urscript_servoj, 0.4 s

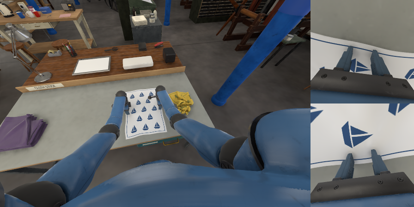R joints -6 34 50 0 -84 96, 625 -159 835, 0 0 -100, 100 -1 0, 45. L joints -8 36 48 0 -84 -82, 628 138 836, 0 0 -100, 100 0 0, 46. Torso joints 741. Base. Head -11 55. Camera 101 -14 1655, 56 -11 -82, -20 -98 0
servoj([-0.1034, 0.6009, 0.8719, -0.0017, -1.4743, 1.6799]) # right
rq_move(134) # right
servoj([-0.1413, 0.6263, 0.8315, 0.0006, -1.4607, -1.4322]) # left
rq_move(130) # left
set_torso([0.741])
set_base([0.000, 0.000, 0.0000])
set_head([-0.1975, 0.9617])

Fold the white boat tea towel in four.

servoj([-0.1037, 0.6013, 0.8685, -0.0016, -1.4713, 1.6802]) # right
servoj([-0.1393, 0.6264, 0.8256, 0.0007, -1.4549, -1.4343]) # left
set_base([0.000, 0.000, -0.0001])
